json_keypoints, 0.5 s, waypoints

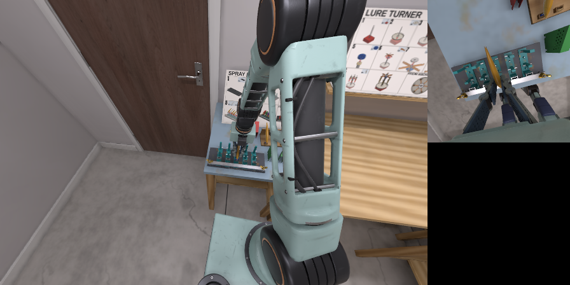R 418 113 85, 0 0 -100, 4 -100 0, 13. Base. Camera -9 149 740, 58 11 -81, 19 -98 0
{"arm": {"points": [418.7, 113.5, 205.1, 417.6, 129.6, 85.0, 419.0, 96.9, 85.1]}, "base": [0.0, 0.0, 0.000]}

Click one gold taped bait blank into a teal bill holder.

{"arm": {"points": [418.8, 113.5, 196.5, 418.1, 123.3, 76.5, 418.9, 103.3, 76.5]}, "base": [0.0, -0.1, 0.000]}
